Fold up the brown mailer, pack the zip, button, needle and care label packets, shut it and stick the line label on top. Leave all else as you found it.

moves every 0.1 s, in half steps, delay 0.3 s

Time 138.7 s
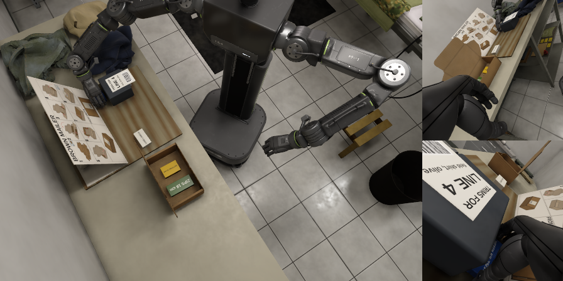C569 R384834426500600500552500415076t512495605i517583606m503586605r490585602l476584588e423755482 L572786350500600500600500500031t513482604i518439606m503439605r490439602l477437592e651713385

Rt500507500i500497500m500497500r500495500l500496502
Rt500506500i500497500m500497500r500497500
Rt500505500i500496500m500497500r500497500l501498501
Rt500505500i500495501m500497500r500497500l501498501
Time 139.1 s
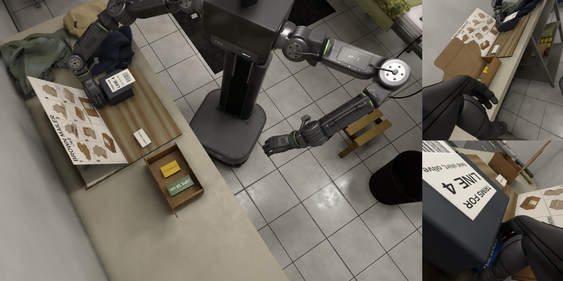C569 R384834426500600500552500415065t513504606i517580606m503582605r490581602l476581589e423755482 L572786350500600500600500500031t513482604i518439606m503439605r490439602l477437592e651713385

Rr500497500
Rt500506500m500498500r500498500l500498501
Ri500496500
Rt500507500
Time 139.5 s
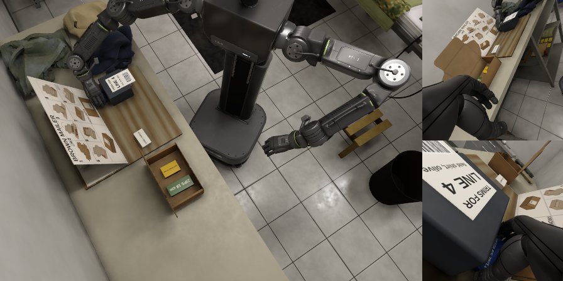C569 R384834426500600500552500415062t513505606i518579606m503580605r490579602l477579590e423755482 L572786350500600500600500500031t513482604i518439606m503439605r490439602l477437592e651713385

R502490502
R500444502i500496500m500498500
R500394502t500508500i500495500l500499500
R502362502
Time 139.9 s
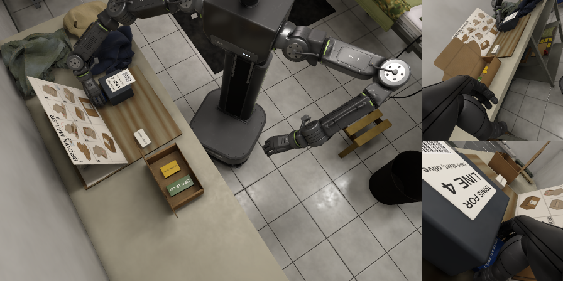C569 R384834426500600500552500415062t513505606i518579606m503579605r490579602l477578591e423755482 L572786350500600500600500500031t513482604i518439606m503439605r490439602l477437592e651713385

R506360502
R514392501m500497500
R526430498
R557462492
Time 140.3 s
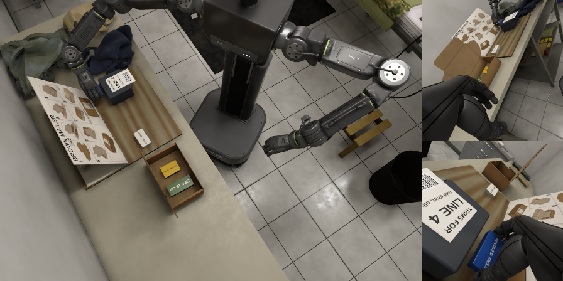C569 R384813427500600500552500415061t513505606i518578606m503579605r490579602l477576591e420742492 L572786350500600500600500500031t513482604i518439606m503439605r490439602l477437592e651713385

R591476488
R625480482
R652482476
R671486465
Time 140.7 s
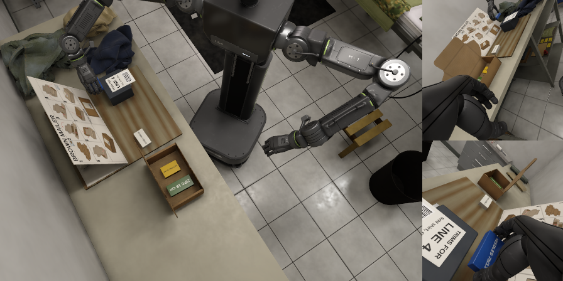C569 R393803425500600500552501415061t513505606i518578606m503579605r490578602l477577591e420733498 L572786350500600500600500500031t513482604i518439606m503439605r490439602l477437592e651713385

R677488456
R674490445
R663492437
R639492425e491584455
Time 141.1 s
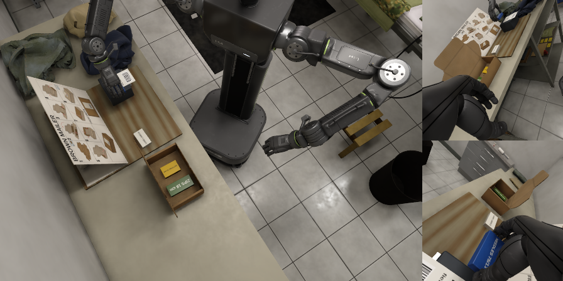C569 R421801419499600501552501414061t513505606i518578606m503579605r490578602l477577591e421725502 L572786350500600500600500500031t513482604i518439606m503439605r490439602l477437592e651713385

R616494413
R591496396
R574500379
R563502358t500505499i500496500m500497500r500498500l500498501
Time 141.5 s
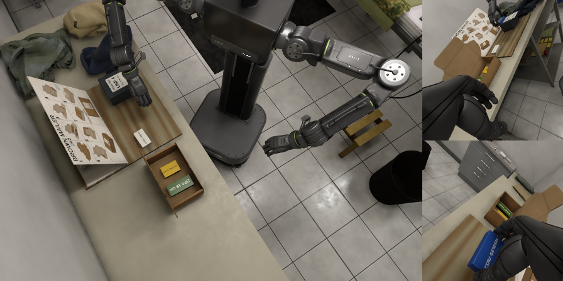C569 R447800406500600501552501415061t513505606i518578606m503579605r490578602l477577591e420738495 L572786350500600500600500500031t513482604i518439606m503439605r490439602l477437592e651713385

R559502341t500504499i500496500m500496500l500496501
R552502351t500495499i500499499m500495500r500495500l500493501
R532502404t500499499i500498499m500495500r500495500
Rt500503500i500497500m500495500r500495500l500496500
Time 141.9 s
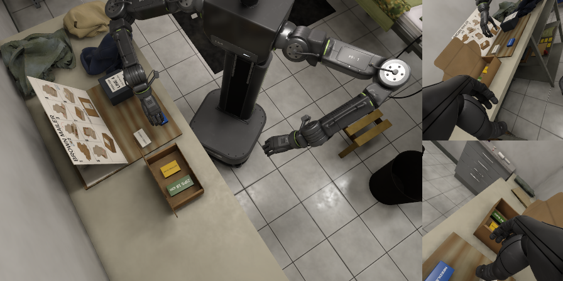C569 R459800382500600501552501415046t513514605i517572606m504575605r490576602l477575592e423758471 L572786350500600500600500500031t513482604i518439606m503439605r490439602l477437592e651713385

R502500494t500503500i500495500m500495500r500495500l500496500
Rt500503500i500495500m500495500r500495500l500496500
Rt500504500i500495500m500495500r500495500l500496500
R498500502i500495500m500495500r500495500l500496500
